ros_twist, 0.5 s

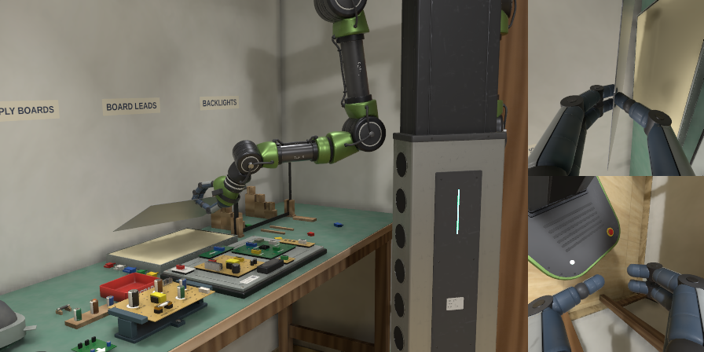R 127 -146 602, 13 66 -74, 39 65 65, 28, tips 0 -23 129, 12 22 131, -12 22 131. L 201 620 961, 71 63 -32, -28 -16 -95, 0, tips 0 5 144, 12 -6 146, -12 -6 146. Base. Camera -1396 683 1267, 98 -16 -15, -16 -99 -2

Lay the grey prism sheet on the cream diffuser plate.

right_twist: {linear: {x: 0.000, y: 0.000, z: 0.000}, angular: {x: 0.00, y: 0.00, z: 0.00}}
right_gripper: {position: 0.028}
right_thumb: {thumb_x: 0.000, thumb_y: 0.000, thumb_z: 0.000}
right_index: {index_x: 0.000, index_y: 0.000, index_z: 0.000}
right_middle: {middle_x: 0.000, middle_y: 0.000, middle_z: 0.000}
left_twist: {linear: {x: 0.015, y: 0.004, z: -0.028}, angular: {x: 0.00, y: -0.08, z: 0.10}}
left_gripper: {position: 0.000}
left_thumb: {thumb_x: 0.000, thumb_y: 0.000, thumb_z: 0.000}
left_index: {index_x: 0.000, index_y: 0.000, index_z: 0.000}
left_middle: {middle_x: 0.000, middle_y: 0.001, middle_z: -0.002}
cmd_vel: {linear: {x: 0.000, y: 0.000}, angular: {z: 0.000}}
